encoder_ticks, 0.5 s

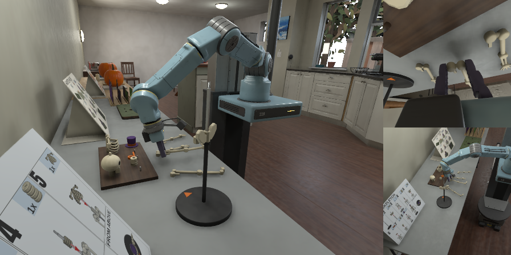R joints 56 72 -32 72 26 74 -15, 273 -549 47, 10 25 -96, -96 29 -2, 31. Torso joints 572. Camera 931 -744 363, -86 40 -31, 41 91 2
2683,2864,1687,2871,2342,2894,1880,31,572

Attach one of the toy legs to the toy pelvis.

2785,2814,1848,2840,2267,2977,1563,0,572
